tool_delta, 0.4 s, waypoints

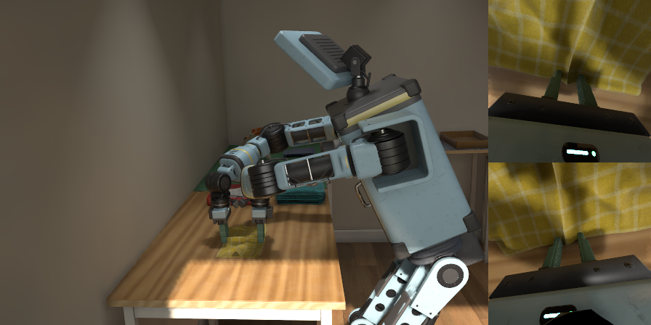R -105 636 1598, 5 100 0, -13 1 -99, 30. L 24 637 1583, -1 100 0, 12 0 99, 30. Base. Camera 1430, -1 22 98, 100 6 0

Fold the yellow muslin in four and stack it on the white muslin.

R501500502501500500496 L500500501500500500496 B500500500
